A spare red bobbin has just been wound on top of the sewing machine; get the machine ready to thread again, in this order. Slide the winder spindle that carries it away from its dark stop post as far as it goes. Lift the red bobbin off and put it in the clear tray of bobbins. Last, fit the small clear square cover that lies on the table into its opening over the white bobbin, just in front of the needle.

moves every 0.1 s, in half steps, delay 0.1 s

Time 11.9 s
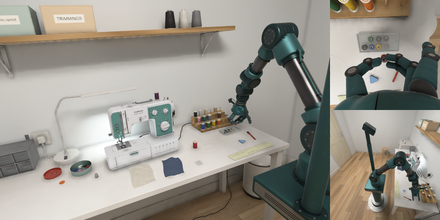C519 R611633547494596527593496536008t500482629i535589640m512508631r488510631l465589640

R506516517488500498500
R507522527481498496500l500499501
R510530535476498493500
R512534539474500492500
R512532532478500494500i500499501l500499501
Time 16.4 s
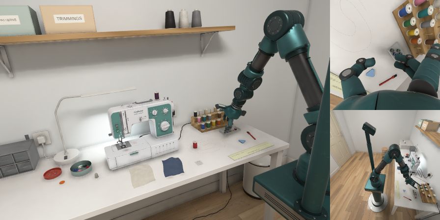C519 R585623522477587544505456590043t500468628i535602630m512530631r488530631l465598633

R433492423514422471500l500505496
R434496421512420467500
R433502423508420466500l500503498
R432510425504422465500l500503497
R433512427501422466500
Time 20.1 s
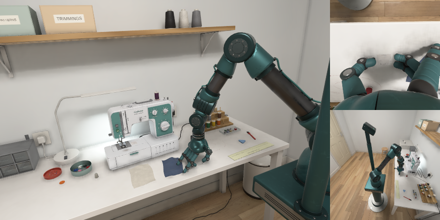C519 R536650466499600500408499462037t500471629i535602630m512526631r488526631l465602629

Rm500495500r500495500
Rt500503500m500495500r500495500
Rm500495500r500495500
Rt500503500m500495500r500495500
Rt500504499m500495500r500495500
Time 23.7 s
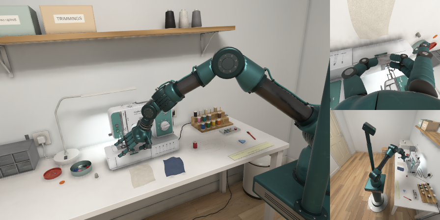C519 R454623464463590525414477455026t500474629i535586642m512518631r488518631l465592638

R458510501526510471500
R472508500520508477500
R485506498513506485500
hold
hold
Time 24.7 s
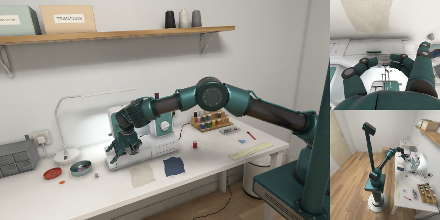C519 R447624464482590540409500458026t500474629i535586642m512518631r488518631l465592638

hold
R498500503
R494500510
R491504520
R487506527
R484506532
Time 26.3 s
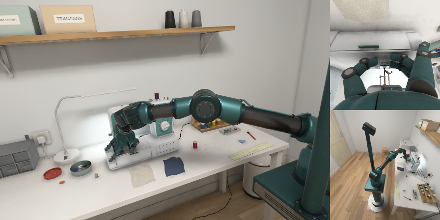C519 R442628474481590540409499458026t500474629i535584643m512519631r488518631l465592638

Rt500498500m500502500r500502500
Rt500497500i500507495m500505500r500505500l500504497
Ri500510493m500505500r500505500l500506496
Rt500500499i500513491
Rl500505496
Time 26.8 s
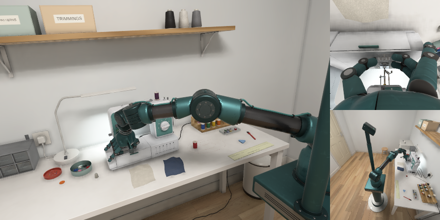C519 R442628474481590540409499458032t500472629i535593637m512523631r488523631l465595636

Ri500506495l500507494
Ri500504496
hold
Ri500504496
Ri500504496
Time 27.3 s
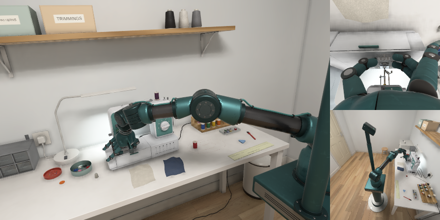C519 R442628474481590540409499458033t500473628i535598633m512524631r488524631l465602629

Ri500504496
hold
R500498500
R501492498i500506494
R503484495
R503476490
R505472487i500504496
R506470485
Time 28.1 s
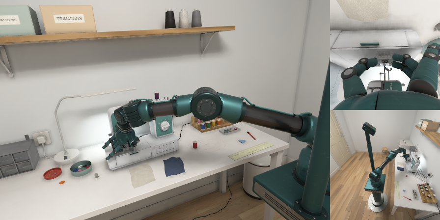C519 R443624472481590540409499457033t500473628i535599632m512524631r488524631l465602629

R506476490i500504496
R505486491i500504496
hold
R501498498
Ri500504496
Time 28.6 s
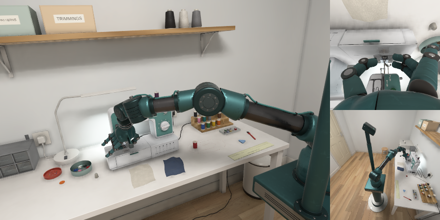C519 R444620470481590540409499458033t500473628i535598633m512524631r488524631l465602629

hold
Ri500502498
Rt500495506i500499500m500506505r500506505l500496503
Rt500482515i500491506m500521514r500521514l500488509
Rt500464518i500483510m500539516r500539516l500480513
Rt500457512i500485509m500543510r500543510l500477514
Rt500464504i500491504l500481510
Rt500480499i500498500l500489505
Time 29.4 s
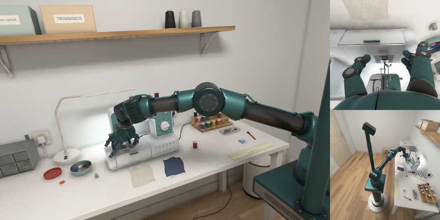C519 R444620470481590540409499458094t500447646i535580645m512559648r488559648l465585641

Rt500489498i500502498m500504499r500505499
Ri500503498
R500500500500502500500i500503498m500501500
R502502497499508502500
R505504491496518507500i500503497
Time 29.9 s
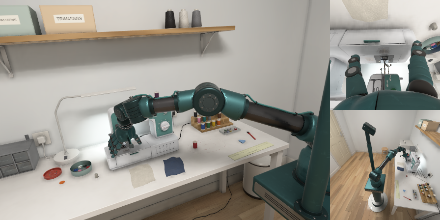C519 R444620470481590540409499458126t500424645i535572649m512574646r488574646l465574646

R510508483491534516500i500504497
R512512475490550522500i500504497
R516516468485564526500i500501498
R518518464483572530500i500500499
R521520464481576533500
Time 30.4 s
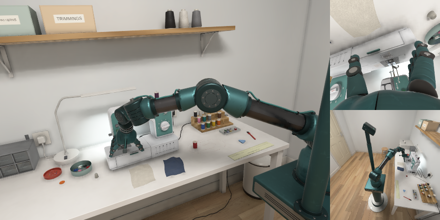C519 R447623464482590539402480501126t500424645i535574647m512574647r488574646l465574646

R519520463483576534500
R519518463482578531500
R519518463483576530500
R518522469484570528500
R514524476487558523500
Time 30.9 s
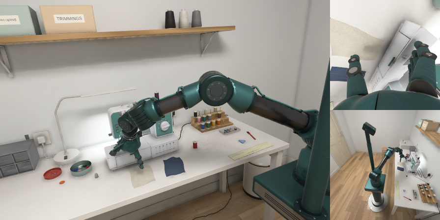C519 R452629454482591538436460566126t500424645i535574646m512574647r488574646l465574646

R510524483490542517500
R504524489494524510500
R501518498
R500512500
R499504502500500500500
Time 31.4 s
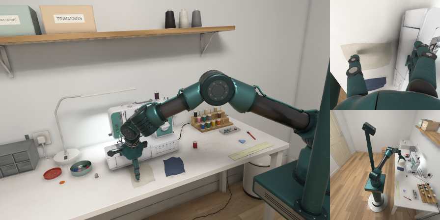C519 R454634451482591537461459582126t500424645i535574646m512574647r488574646l465574646

R500502500
hold
hold
R498500503
R496500507
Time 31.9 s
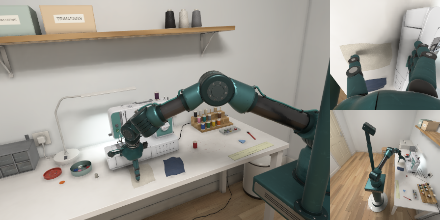C519 R454635452482591537461459582126t500424645i535574646m512574647r488574646l465574646

R495500513
R491500520
R486500524
R484502528
R483502530
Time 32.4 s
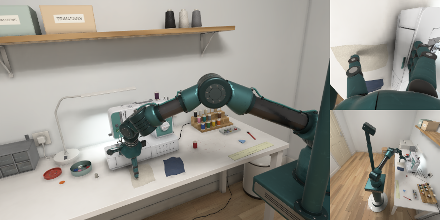C519 R451635456482591537461459582126t500424645i535574646m512574647r488574646l465574646

R486502529
R486502524
R487500523m500499500r500499500
R490502522
R491502520
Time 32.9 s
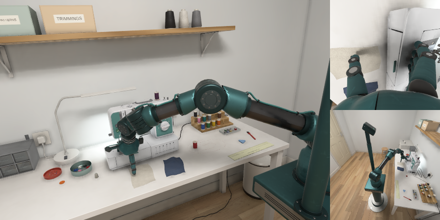C519 R448634463482591537461459582126t500424645i535574646m512574647r488574646l465574646

R494500515
R497502510
R498502503
hold
Rr500500501
hold
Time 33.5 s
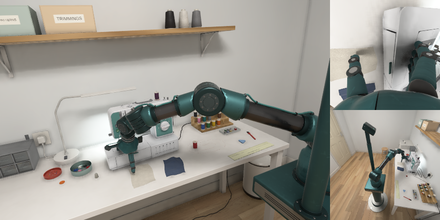C519 R446635466482591538461458582126t500424645i535574646m512574646r488574646l465574646

R500500500
R500496500
R498490503
R492490514
R488494525
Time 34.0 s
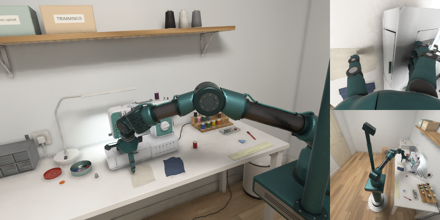C519 R446633466482591537461459582126t500424645i535574646m512574646r488574647l465574646

R486500529
R487504527
R493508517
R497506505
R500506500
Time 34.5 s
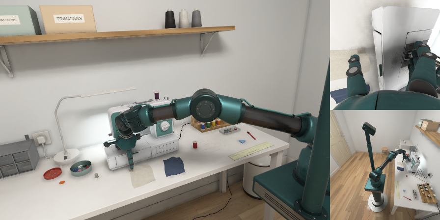C519 R443634472483591537461459582126t500424645i535574646m512574646r488574647l465574646

hold
R504502500
Rr500500499
R503500502m500499501
R505500503
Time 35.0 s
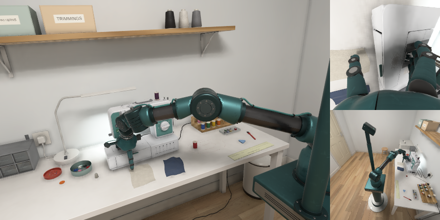C519 R444634472482591538461459582126t500424645i535574646m512575646r488574647l465574646

R505500503r500499500
R503500502
R503500502
hold
R503496499
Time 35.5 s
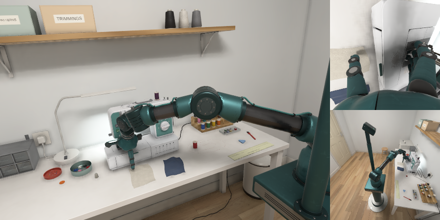C519 R445634473482591537461459582126t500424645i535574646m512575647r488574646l465574646

R502492492m500499500
R506490478
R510494466
R513500466
R511506472m500501500
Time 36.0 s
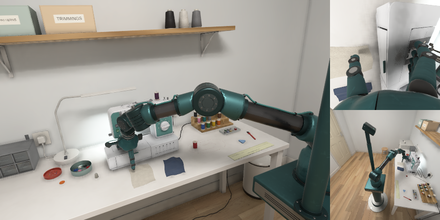C519 R446633469482591537461459582126t500424645i535574646m512573647r488574646l465574646

R506510485
R500508496
R498506503
R496502507
R495500509m500499500
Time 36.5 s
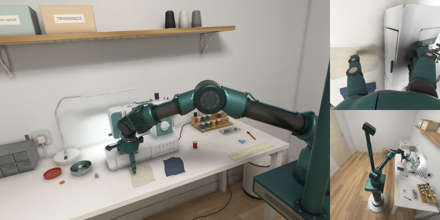C519 R447635465482591537461459582126t500424645i535574646m512575647r488574646l465574646

R496502511
R496502511
R496502511
R496502511
R495502513
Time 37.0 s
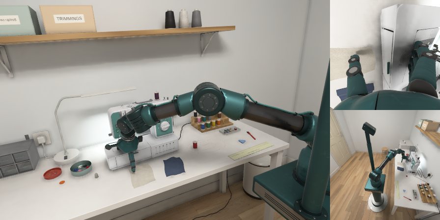C519 R446635468482591537461459582126t500424645i535574646m512574647r488574646l465574646

R493502512r500500501
R494502510
R496504507
Ri500500501
hold
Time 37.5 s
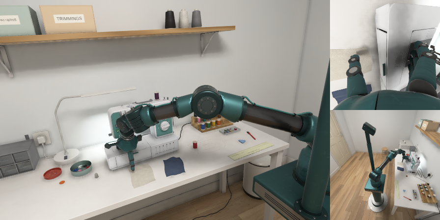C519 R445635470482591538461458582126t500424645i535574646m512574647r488574647l465574646

hold
R502502501
R501498498i500498500
R504490493
R507484483i500499500
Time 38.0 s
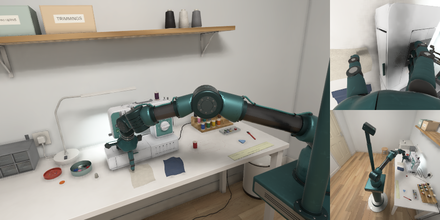C519 R445634470482591538461458582126t500424645i535573647m512574647r488574647l465574646

R513478468
R521476455
R529474441
R533476429
R537478422
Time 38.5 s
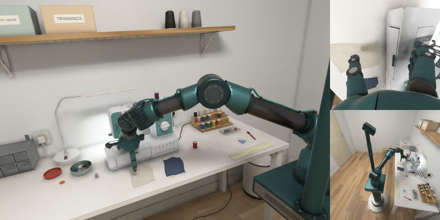C519 R451628457482591537461458582126t500424645i535574647m512574647r488574647l465574646

R539480419
R537480422
R532484431
R523490451
R514494471
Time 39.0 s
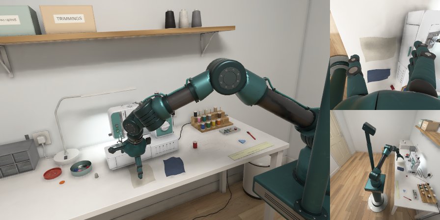C519 R460623438482591538461458582126t500424645i535574647m512574647r488574647l465574646

hold
R500498496
hold
hold
hold
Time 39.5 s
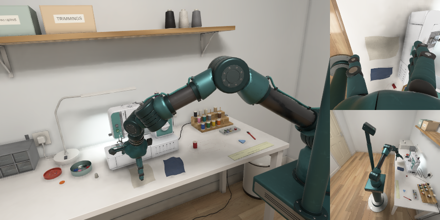C519 R461623437482591537461459582126t500424645i535574647m512574647r488574647l465574646

hold
hold
hold
hold
hold
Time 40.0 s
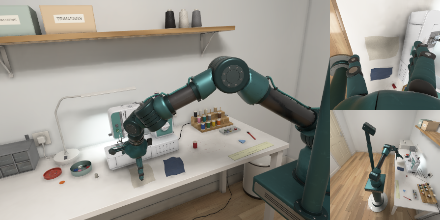C519 R461623437483591537461459582126t500424645i535574647m512574647r488574647l465574646

done
